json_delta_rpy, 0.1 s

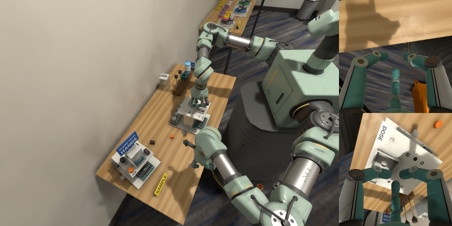R 443 -50 181, 5 -2 -100, 93 -36 6, 18, tips 0 -17 134, 14 9 134, -15 9 134. L 420 274 140, 0 0 -100, 0 -100 0, 34, tips 0 25 147, 22 -12 147, -22 -13 147. Base. Camera 494 548 884, 11 -60 -79, -99 -9 -7

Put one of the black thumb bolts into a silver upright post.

{"right": {"grip": 0.66, "thumb": {"thumb_x": 0.0, "thumb_y": -20.8, "thumb_z": 2.2}, "index": {"index_x": 17.4, "index_y": 9.8, "index_z": 2.6}, "middle": {"middle_x": -16.9, "middle_y": 9.8, "middle_z": 2.6}}}
